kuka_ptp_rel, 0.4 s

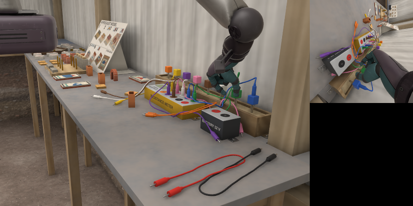R joints 8 75 -43 74 -93 -84 -15, 593 -183 119, 55 5 -83, -28 95 -13, 14, tips 15 26 124, 15 66 126, 6 44 74, -10 40 67, -21 39 59. Torso joints 868. Base. Camera 28 -824 352, 43 85 -31, 89 -45 1

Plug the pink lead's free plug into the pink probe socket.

PTP_REL {A1 -2.56, A2 -0.16, A3 -1.11, A4 1.65, A5 0.84, A6 4.49, A7 3.36}
GRIP(0.0)
SET_thumb({thumb_x 1.1, thumb_y 10.5, thumb_z -3.9})
SET_index({index_x 2.1, index_y -15.6, index_z -3.9})
SET_middle({middle_x 0.0, middle_y 0.3, middle_z -1.5})
SET_ring({ring_x 0.0, ring_y -0.1, ring_z -2.0})
SET_little({little_x -0.2, little_y 0.1, little_z -2.0})
